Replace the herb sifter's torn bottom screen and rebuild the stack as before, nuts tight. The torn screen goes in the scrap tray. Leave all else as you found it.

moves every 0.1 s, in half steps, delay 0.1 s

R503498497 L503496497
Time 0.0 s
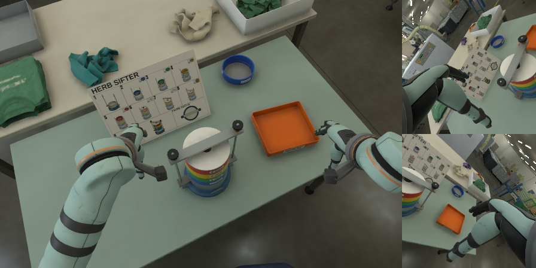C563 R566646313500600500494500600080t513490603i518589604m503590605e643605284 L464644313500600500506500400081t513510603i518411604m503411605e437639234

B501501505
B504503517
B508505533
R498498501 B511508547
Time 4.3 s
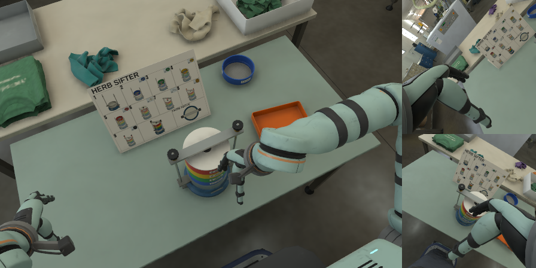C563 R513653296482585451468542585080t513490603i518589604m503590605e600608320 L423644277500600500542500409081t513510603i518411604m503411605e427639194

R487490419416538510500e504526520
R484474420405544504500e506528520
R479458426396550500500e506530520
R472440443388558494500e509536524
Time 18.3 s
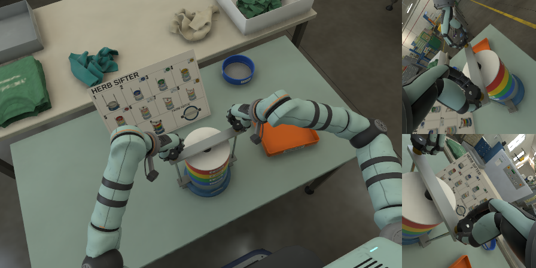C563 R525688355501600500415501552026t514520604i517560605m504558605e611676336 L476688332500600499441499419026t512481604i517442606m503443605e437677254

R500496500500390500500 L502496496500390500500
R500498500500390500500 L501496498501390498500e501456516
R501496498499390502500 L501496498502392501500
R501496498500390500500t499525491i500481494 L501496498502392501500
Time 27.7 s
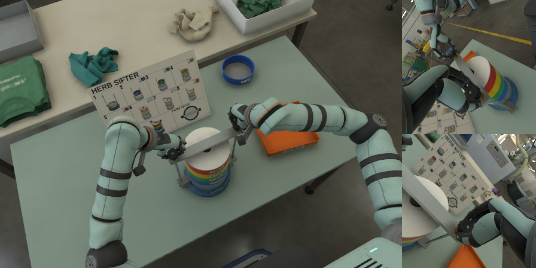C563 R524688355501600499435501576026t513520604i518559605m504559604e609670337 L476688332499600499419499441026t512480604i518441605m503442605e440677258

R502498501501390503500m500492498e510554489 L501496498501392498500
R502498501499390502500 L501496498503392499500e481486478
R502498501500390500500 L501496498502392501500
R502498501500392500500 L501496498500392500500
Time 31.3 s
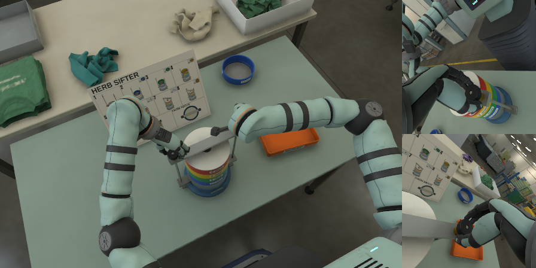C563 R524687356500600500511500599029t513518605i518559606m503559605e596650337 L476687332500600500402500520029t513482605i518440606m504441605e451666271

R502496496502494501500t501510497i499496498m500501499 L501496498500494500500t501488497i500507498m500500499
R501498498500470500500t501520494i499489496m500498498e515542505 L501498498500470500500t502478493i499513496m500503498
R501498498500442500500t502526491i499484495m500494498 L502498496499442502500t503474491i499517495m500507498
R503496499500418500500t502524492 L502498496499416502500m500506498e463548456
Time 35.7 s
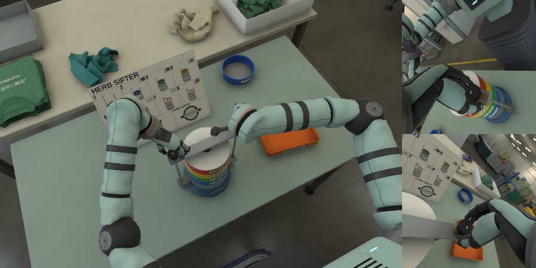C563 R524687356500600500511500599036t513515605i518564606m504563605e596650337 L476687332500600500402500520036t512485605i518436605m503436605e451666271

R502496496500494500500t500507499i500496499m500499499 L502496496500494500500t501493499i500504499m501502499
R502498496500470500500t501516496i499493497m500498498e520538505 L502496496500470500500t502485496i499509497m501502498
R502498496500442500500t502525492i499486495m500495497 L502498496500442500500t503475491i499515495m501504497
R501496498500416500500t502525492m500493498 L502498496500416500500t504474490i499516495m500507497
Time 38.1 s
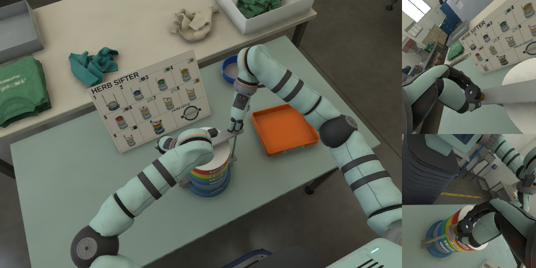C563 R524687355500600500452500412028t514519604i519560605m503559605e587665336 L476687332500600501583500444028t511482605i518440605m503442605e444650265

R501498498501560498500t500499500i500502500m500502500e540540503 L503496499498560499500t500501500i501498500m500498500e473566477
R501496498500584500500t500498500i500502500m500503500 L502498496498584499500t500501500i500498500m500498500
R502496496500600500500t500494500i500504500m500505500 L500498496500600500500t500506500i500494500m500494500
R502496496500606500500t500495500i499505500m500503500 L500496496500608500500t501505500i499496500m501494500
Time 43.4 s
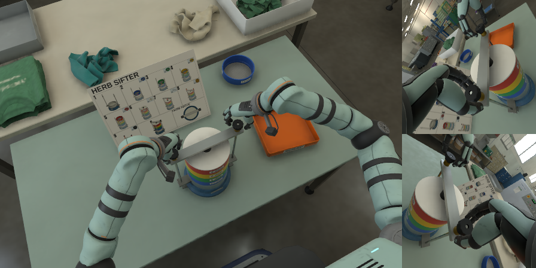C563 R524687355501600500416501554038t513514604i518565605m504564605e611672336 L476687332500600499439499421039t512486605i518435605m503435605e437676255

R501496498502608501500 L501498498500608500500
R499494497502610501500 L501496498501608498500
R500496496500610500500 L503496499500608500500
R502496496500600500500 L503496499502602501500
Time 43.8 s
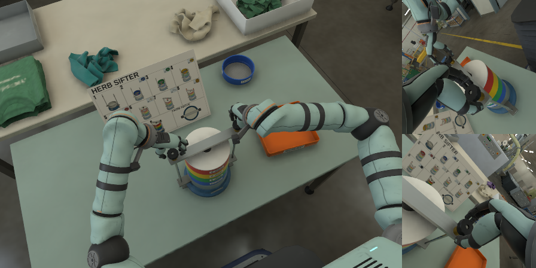C563 R524687355500600499484501599038t513514604i518565605m504564605e602656338 L476687332501600499400501492039t512486605i518435605m503435605e446670267

R503494499502562501500 L501496498502562501500
R501494498500522500500 L502496496501520503500
hold
L502496496
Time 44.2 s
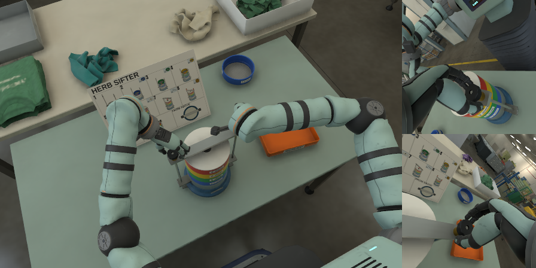C563 R524687356500600500512500599038t513514604i518565605m504564605e597649337 L476687332501600500402501520039t512486605i518435605m503435605e451666271

Rt500503500i500498500m500497500 Lt500497500i500503500m500502500
Rt500508500i500492500m500492500 Lt500491500i500509500m500508500
R502496496500498500500t500512500i500489500m500489500 Lt500488500i500512500m500511500
Rt500502500i500499500m500500499 L502498496500498500500t500497499i500502499m500501500
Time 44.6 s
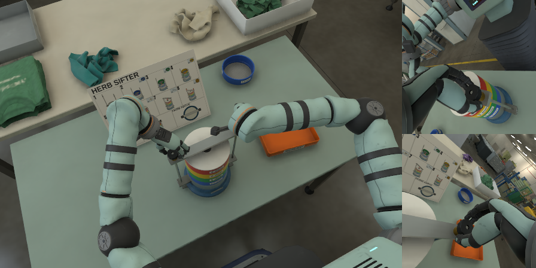C563 R524687356500600500511500599031t513517605i518561605m504560605e596649337 L476687332500600500402500520031t512482605i518439606m503439605e451666271

R503496499500494500500t500509498i499497499m500500499e499518502 L502498496500494500500t501489497i499507498m500500499
R501498498500470500500t501519494i499490497m500496497 L501498498500470500500t503478493i499513496m500502498
R502498496500442500500t502526491i499485496m500493498 L501496498499442502500t504473491i499517495m500506498e474536470
R504498497500418500500t501524492 L502496496500416500500t504475492
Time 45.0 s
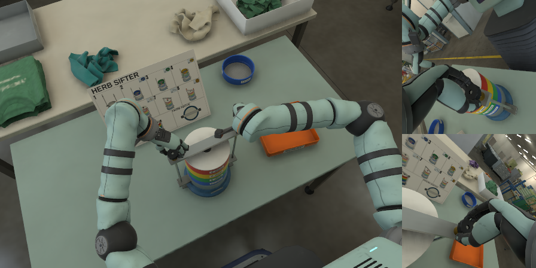C563 R524687355500600499494501600027t514520604i518560605m503560605e598652337 L475687332500600500400500503027t512480604i518440605m503441604e449667270

R504496500500400500500t501525491i499483495m501490497 L504496497500400500500t504474491i499519494m500508498
R504496500502392501500 L504496497500392500500
R504498502501390503500 L504496497503392499500e467518452
R504498502499390502500i500483495e509554491 L501496498503392499500t505474491m501506498
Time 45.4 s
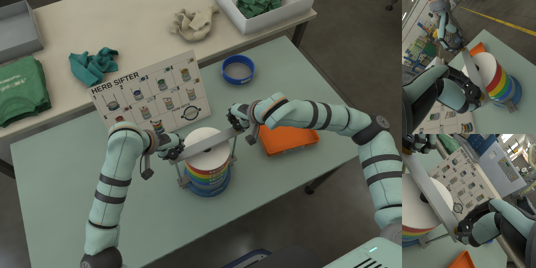C563 R524687355501600500421501561026t514520604i517559605m504559604e611671336 L476687332499600500433499426026t511480604i518441605m503442604e438676255

R502498501499390502500 L503496499500392500500
R502498501499392502500 L503496499500392500500e490468498
R502496501499392502500 L503496499500392500500
R502496501500390500500 L503496499500392500500
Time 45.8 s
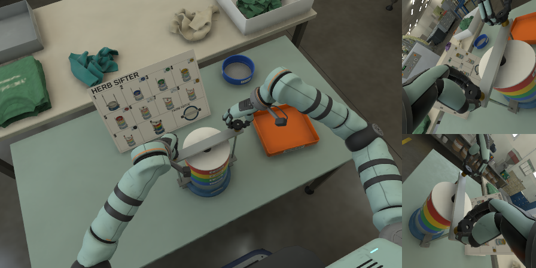C563 R524687355501600500400501493026t515520604i518559605m504559604e609676336 L476687332500600499499499400026t511480604i518441605m503442604e435672253

R500498500500390500500 L503496499502390501500
R500498500500390500500 L503496499501392503500
R500496500500398500500t499526491m500491498 L502496501499400502500
R498496499502438501500 L502496501499438502500
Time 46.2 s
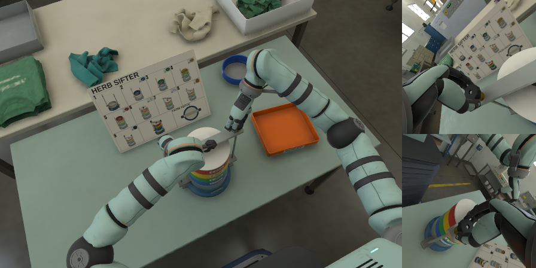C563 R525687355500600500445500416026t515520604i518559605m504559605e589667336 L476687332501600500578500438026t510480604i518441605m503441604e442652263

R498496499502478501500 L500496500499478502500t507474491m500507498
hold
hold
Rt498520494i499488497m500493498 Lt505480494i499514496m500505498
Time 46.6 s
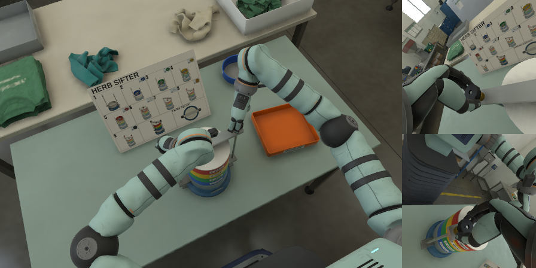C563 R525687355500600500453500411026t515520604i519559605m503559605e587665336 L476687332500600500584500446026t511480604i518441605m503442604e444649265

R498496499500506500500t499507498i500496499m500498499 L500496500500506500500t501493499i500505499m500502500
R498498499500532500500t500499500i500501500m500501500 L500496500500532500500t499500500i500499500m500499500e484540488
R499498497500560500500t500499500i500501500m500501500e540538503 L501496498497560501500t500501500i500499500m500498500
R501496498500584500500t500499500i500502500m500502500 L501498498497584501500t500501500i500498500m501498500
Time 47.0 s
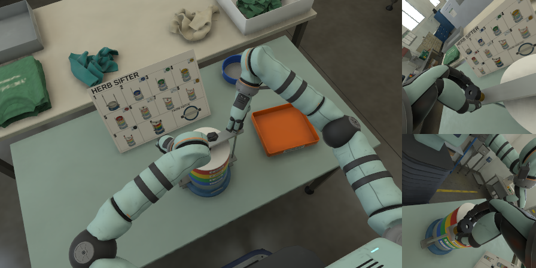C563 R524687356500600500439500421029t514518604i519560605m503560605e590667336 L476687332501600500574500433029t510482605i518440605m503441605e442652263

R503496499500600500500t501499500i500502500m500503500 L501498498500600500500t500502500i500498500m500497500
R502496496500606500500t501495500i500505500m500505500e570534497 L500498496502608501500t500505499i500495500m500495500
R502496496499608502500t499495500i499505500m500503500 L498498495502610501500t501504499i500497500m500496500
R502498496499608502500t498497500i499503500m500502500 L496498498500610500500t501503500e501556487
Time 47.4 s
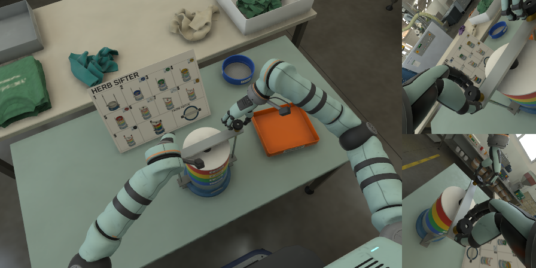C563 R524687356501600500401501485036t515515604i519564605m503563605e604675336 L476687332500600499507499400036t511485604i518436605m503437605e436668255

R501498498501608503500i499500500e530484501 L498498499499610497500t501500500
R501498498502608501500 L501500498499608497500
R501496498499608502500 L501498498500608500500t501499500
R499496497499608502500i500499500e465448508 L501496498502608501500
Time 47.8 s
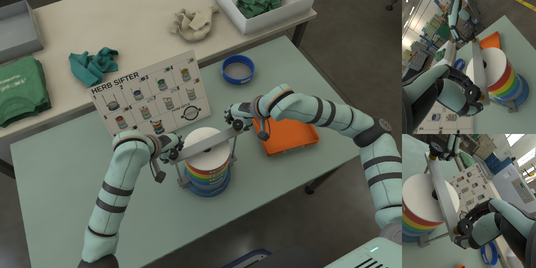C563 R524687355501600500422501563039t513513604i518565605m503564605e612671336 L476687332500600499431499428039t512487604i518435605m503435605e437676255

R501496498500608500500 L503496499501610498500
R501496498500608500500 L503496499500608500500
R501496498500602500500 L501496498502600501500
R502494496501564498500 L501496498501562503500
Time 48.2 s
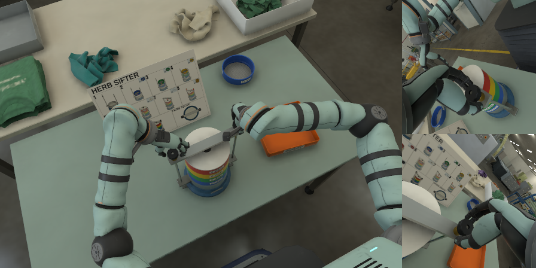C563 R524687356499600499502501600038t513513604i518565605m503564605e599652337 L476687332501600500401501511038t513486604i518435605m503435605e449667270

R502492496501522498500
hold
L502496496499500502500
hold
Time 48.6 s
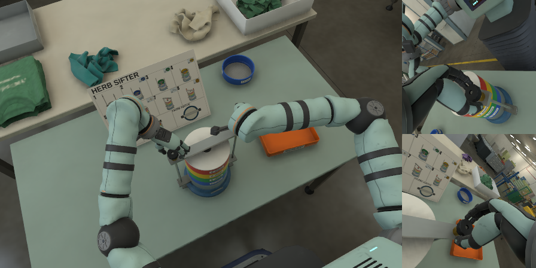C563 R524687356500600500512500599038t513513604i518565605m503564605e596648337 L476687332500600500402500520038t513486604i518435605m503435605e451665271

hold
R501498498500498500500t500503500i500497500m500497500 Lt500498500i500503500m500502500
Rt500508500i500492500m500492500 L502496496500498500500t500492500i500508500m500508500
R502496496t500512500i500488500m500489500 Lt500488500i500512500m500511500
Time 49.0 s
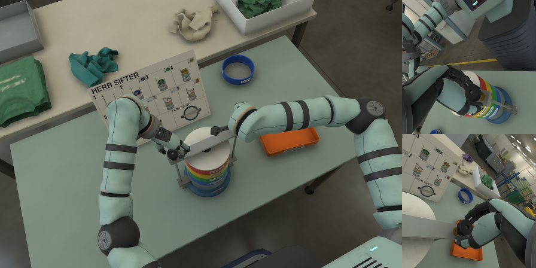C563 R524687356500600500511500599036t513515604i518563605m503563605e596649337 L476687332500600500402500520037t513486604i518437605m503436605e451665271

R502496496500494500500t500503500i500498500m500499500 L502498496500494500500t500498500i500502500m500501500
R501496498500470500500t501510498i499495499m500500499 L501498498500470500500t501492498i500505498m500499499
R501498498500442500500t501520494i499489496m500497497e537566506 L501498498500442500500t502481494i499511496m501502498e474540470
R502498496500416500500t501525491i499485495m500494497 L502498496502416501500t503474492i499516495m501506498
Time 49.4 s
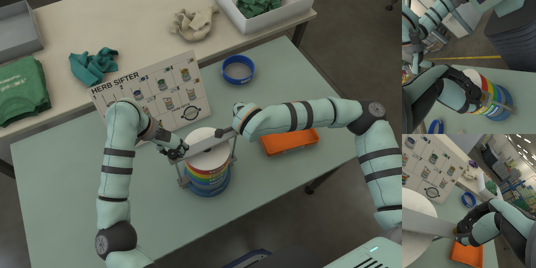C563 R524687355501600500488500599028t514519605i518559605m503559605e601655338 L476687332500600499400500496028t512481604i518440605m503440604e447669268

R504498497499400502500t501524492 L502498496502400501500t504479494i499514496m500505499
R504496500499392502500t501526491i500482494m501490497 L502496496500394500500t505477493i499516496
R504496502501390503500 L501496498501392498500e466516454
R502496501501392503500e511554492 L503498499501392498500m500505498
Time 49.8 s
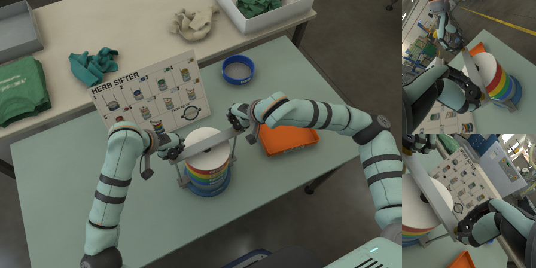C563 R524687355501600499427501568026t514520604i518559605m503559604e610668337 L475687332499600499426499433027t511480604i518440605m503441604e439675258

R502496501500392500500m501491498 L504498497500392500500i499516495
R502498501500390500500 L503498499500392500500e491468496
R502498501499390502500 L503498499502392501500
R502498501499392502500 L503498499502392501500
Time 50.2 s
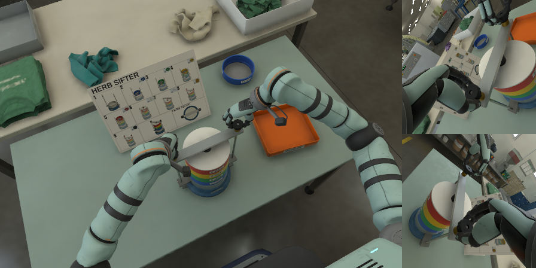C563 R524687355501600500400501492026t514520604i519558605m504558605e609675336 L476687332500600499499499400026t511480604i518441605m503442604e435671253

R500498500500390500500e420474502 L503498499500392500500
R500498500500390500500 L503498499498392499500
R500496500500398500500 L502496501499398502500
R500496500500438500500 L502496501498436504500
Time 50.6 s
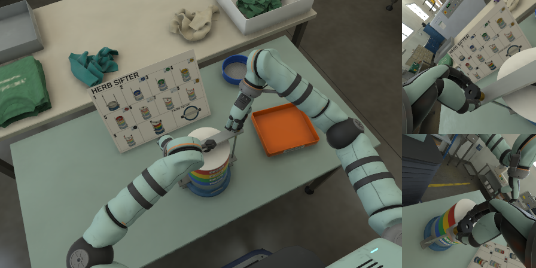C563 R524687355500600500438500421026t514520604i519558605m504558605e594670336 L476687332501600500573499431026t511480604i518440605m503441604e440657261

R500496500500478500500 L500496500499478502500t507477493
hold
hold
R501498498501502498500t499520494i498487497m500493498 Lt505482495i499512497m501503499
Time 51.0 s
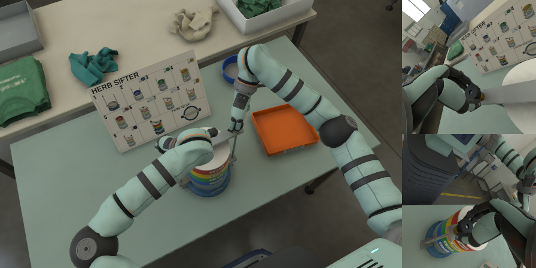C563 R524687355499600500454499411026t515520604i519558605m504558605e587665336 L476687332501600501584500446026t511480604i518440605m503441604e444649265

R501496498501508498500t500507498i499495499m500498499 L500496500499508502500t501494499i500504499m500501500
R501496498500532500500t500499500i500501500m500501500 L500496500499532502500t500501500i500499500m500499500
R499498497500558500500m500501500 L500496500497558501500i500499500m500499500e473564477
R501498498500584500500t500498500i500502500m500502500e558544503 L501498498497584501500t500501500i500498500m500498500
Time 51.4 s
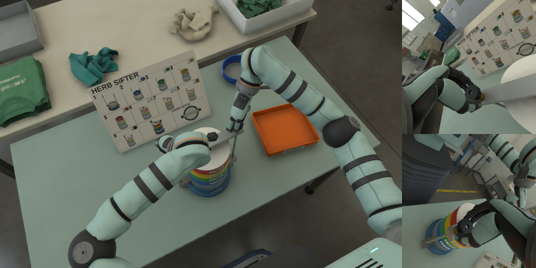C563 R524687355500600500439500421029t514518604i519560605m504560605e590667336 L476687332500600500574500433030t511482604i518439605m503440604e442651263

R501496498500602500500t501498500i500502500m500502500 L500500496500602500500t499501500i500497500m500497500
R502496496500608500500t500495500i500505500m500505500 L498498495500608500500t499503500i500496500m500496500
R502496496499608502500t499496500i499505500m500504500e561518497 L499498497500610500500t499503499i500498500m500498500
R501496498501608503500i499503500 L498498499500610500500i501500500m500500499
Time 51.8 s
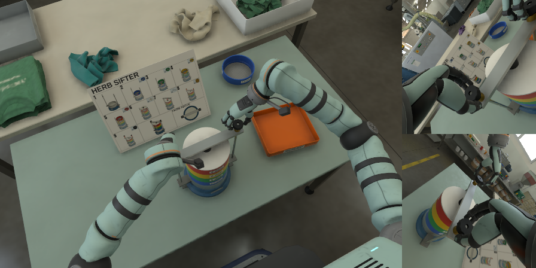C563 R524687355501600500400501495038t514514604i519565605m504564605e608675336 L476687332500600499497499400036t511485604i518436605m503436604e435671253

R501498498501608503500t499500500i499500500 L498498499500610500500t501502500i500501500m500500501
R501498498499608502500e509470504 L501498498501610498500i500500501e523524522
R501496498499608502500 L501498498501608498500i500499500m501499501
R502496496500608500500 L499498497500608500500i500499500
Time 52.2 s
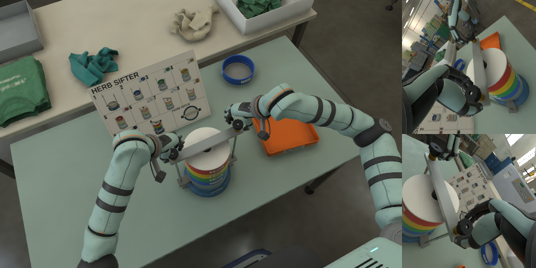C563 R524687356500600500429501571038t513514604i518565605m504565605e611668337 L476687332500600499424500435038t512487604i518436606m503436605e439676257

R502496496500608500500 L501498498502608501500t501499500
R499496497500608500500 L503496499502608501500m500499500
R501496498502602501500 L501496498500602500500
R503494499503564499500 L501496498499562502500
